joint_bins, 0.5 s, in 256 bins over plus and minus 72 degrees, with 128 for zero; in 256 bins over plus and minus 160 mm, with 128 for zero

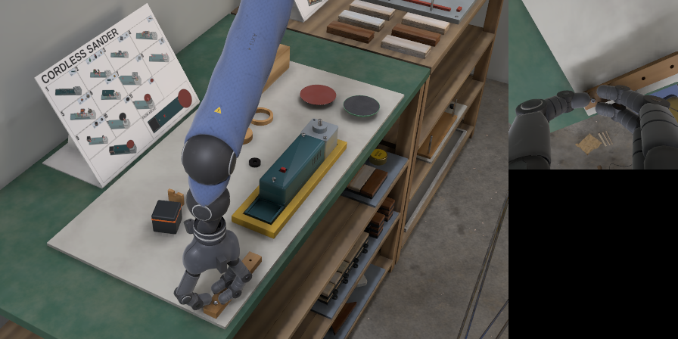R joints 86 -8 -124 75 -57 3 -46, 710 225 32, 1 -1 -100, -74 -67 0, 9, tips 0 -17 159, 15 15 160, -15 14 160. Torso joints 929. Base. Camera 438 1167 1158, 15 -76 -63, -98 -19 0

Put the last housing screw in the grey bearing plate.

128 128 128 128 128 128 128 11 128 130 128 128 126 128 128 126 128 128 128 128 128
